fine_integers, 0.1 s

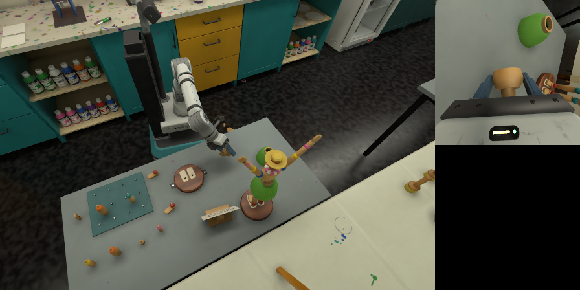R 202 -646 788, 52 -29 -80, 49 -67 56, 64. Base. Camera 7 -1187 1662, 15 55 -82, 97 -24 1
20163,-64617,78760,24411,8986,5646,6419,0,0,0

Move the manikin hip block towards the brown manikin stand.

19594,-66051,78790,22863,11304,2901,5421,2,0,3
